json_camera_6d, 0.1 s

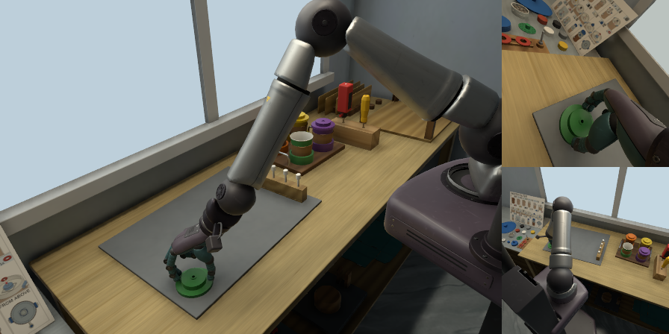R -131 244 827, 6 87 49, -99 -1 14, 62, tips 15 7 125, 23 84 125, 6 84 125, -10 41 66, -22 39 60. Base. Camera 645, -5 -87 -49
{"arm": {"position": [-0.131, 0.244, 0.827], "rotation": [-0.124, 0.491, -0.862, -0.990, -0.008, 0.137], "gripper": 0.062, "thumb": [0.015, 0.007, 0.125], "index": [0.023, 0.084, 0.125], "middle": [0.006, 0.084, 0.125], "ring": [-0.010, 0.041, 0.066], "little": [-0.022, 0.039, 0.060]}, "base": [0.000, 0.000, 0.000]}

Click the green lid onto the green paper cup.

{"arm": {"position": [-0.130, 0.247, 0.829], "rotation": [-0.124, 0.490, -0.863, -0.990, -0.009, 0.138], "gripper": 0.054, "thumb": [0.015, 0.011, 0.125], "index": [0.023, 0.079, 0.125], "middle": [0.006, 0.079, 0.125], "ring": [-0.010, 0.041, 0.065], "little": [-0.021, 0.039, 0.059]}, "base": [0.000, 0.000, 0.000]}
